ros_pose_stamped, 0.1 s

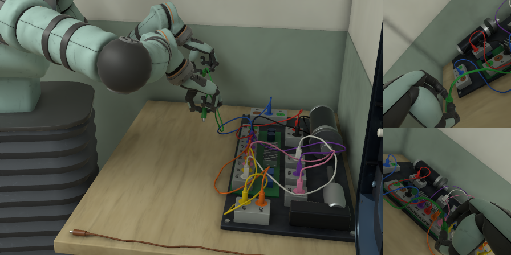R 439 -138 1003, 6 20 -98, 98 -19 2, 3, tips 15 27 91, 15 47 92, 5 37 53. L 477 174 998, 11 -3 -99, -99 -6 -11, 3, tips 15 -27 90, 15 -47 92, 6 -38 53. Base. Camera 288 -1314 1484, 9 91 -40, 100 -10 1
right_pose: {position: {x: 0.4391, y: -0.1383, z: 1.0026}, orientation: {x: -0.765, y: -0.636, z: -0.087, w: 0.057}}
right_gripper: {position: 0.0026}
right_thumb: {thumb_x: 0.0150, thumb_y: 0.0273, thumb_z: 0.0908}
right_index: {index_x: 0.0153, index_y: 0.0474, index_z: 0.0922}
right_middle: {middle_x: 0.0053, middle_y: 0.0375, middle_z: 0.0532}
left_pose: {position: {x: 0.4770, y: 0.1744, z: 0.9979}, orientation: {x: -0.728, y: 0.683, z: -0.049, w: 0.028}}
left_gripper: {position: 0.0031}
left_thumb: {thumb_x: 0.0151, thumb_y: -0.0271, thumb_z: 0.0903}
left_index: {index_x: 0.0154, index_y: -0.0475, index_z: 0.0917}
left_middle: {middle_x: 0.0057, middle_y: -0.0382, middle_z: 0.0529}
base: {forward: 0.0000, left: 0.0000, turn_left: 0.000}

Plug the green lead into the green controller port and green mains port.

right_pose: {position: {x: 0.4724, y: -0.0996, z: 1.0041}, orientation: {x: -0.744, y: -0.645, z: -0.136, w: 0.108}}
right_gripper: {position: 0.0000}
right_thumb: {thumb_x: 0.0170, thumb_y: 0.0463, thumb_z: 0.0792}
right_index: {index_x: 0.0195, index_y: 0.0298, index_z: 0.0795}
right_middle: {middle_x: 0.0053, middle_y: 0.0375, middle_z: 0.0533}
left_pose: {position: {x: 0.4835, y: 0.1710, z: 0.9885}, orientation: {x: -0.731, y: 0.680, z: -0.058, w: 0.008}}
left_gripper: {position: 0.0005}
left_thumb: {thumb_x: 0.0166, thumb_y: -0.0432, thumb_z: 0.0808}
left_index: {index_x: 0.0195, index_y: -0.0315, index_z: 0.0796}
left_middle: {middle_x: 0.0057, middle_y: -0.0382, middle_z: 0.0528}
base: {forward: 0.0002, left: 0.0001, turn_left: 0.000}
